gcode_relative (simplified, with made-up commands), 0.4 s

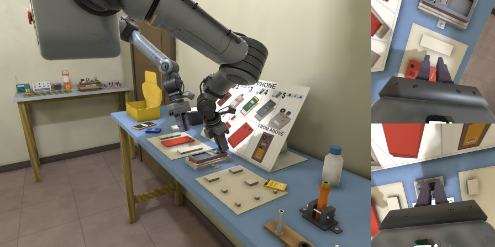R 499 -17 984, 40 -1 -92, -2 -100 0, 14. L 430 178 1020, 6 -36 -93, -99 -16 0, 20. Base. Camera -99 -756 1382, 47 83 -30, 86 -50 -2

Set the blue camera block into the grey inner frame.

T1 G91 G1 X-0.3 Y0.5 Z-4.3 A0.0 B0.0 C0.0 S9.1
